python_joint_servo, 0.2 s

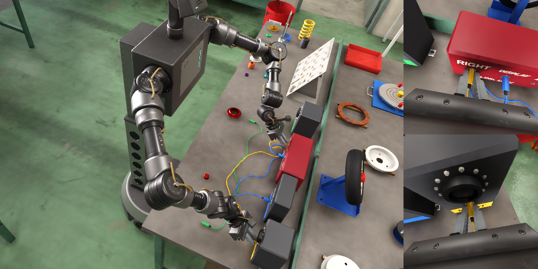R joints 73 53 -115 92 -10 -34 -71, 623 -397 71, 70 0 -71, 1 -100 1, 13. L joints 75 26 -115 95 -32 -55 -39, 620 178 71, 70 0 -71, 0 -100 0, 13. Torso joints 820. Base. Camera 518 -983 1255, -19 63 -75, 91 40 11
right.servo_j([1.270, 0.932, -2.001, 1.613, -0.171, -0.591, -1.234])
right.gripper.move(0.013)
left.servo_j([1.317, 0.456, -2.009, 1.657, -0.563, -0.956, -0.686])
left.gripper.move(0.013)
torso.move(0.820)
base.move(0.000, 0.000, 0.000)

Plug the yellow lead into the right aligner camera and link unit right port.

right.servo_j([1.264, 0.905, -1.994, 1.560, -0.150, -0.571, -1.237])
right.gripper.move(0.000)
left.servo_j([1.317, 0.443, -2.018, 1.607, -0.522, -0.933, -0.712])
left.gripper.move(0.000)
